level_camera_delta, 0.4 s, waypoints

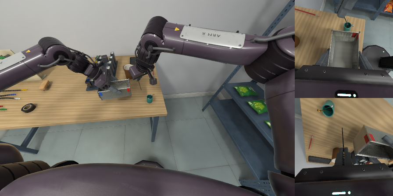R -52 356 428, -27 88 39, -81 0 -58, 2. L -158 385 390, 60 79 12, 20 0 -98, 70. Base. Head 7 51. Camera 542, 0 78 63, 100 0 0

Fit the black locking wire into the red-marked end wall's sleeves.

R472431457526502520498 L499499501500499499490 B500500500
